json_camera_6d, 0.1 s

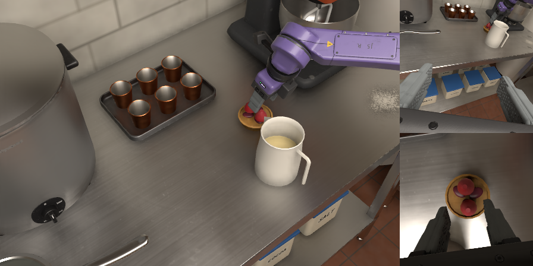R 150 -79 1025, -18 44 88, 75 -51 41, 49. L 53 347 465, -9 -45 89, 98 -18 1, 94. Camera 825, -3 -65 -76
{"right": {"position": [0.150, -0.079, 1.025], "rotation": [-0.634, -0.735, 0.242, 0.753, -0.514, 0.410], "gripper": 0.049}, "left": {"position": [0.053, 0.347, 0.465], "rotation": [-0.158, -0.872, -0.464, 0.983, -0.183, 0.008], "gripper": 0.094}}

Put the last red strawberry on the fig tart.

{"right": {"position": [0.158, -0.099, 0.983], "rotation": [-0.634, -0.734, 0.245, 0.754, -0.515, 0.408], "gripper": 0.049}, "left": {"position": [0.053, 0.347, 0.465], "rotation": [-0.158, -0.872, -0.464, 0.983, -0.183, 0.009], "gripper": 0.094}}
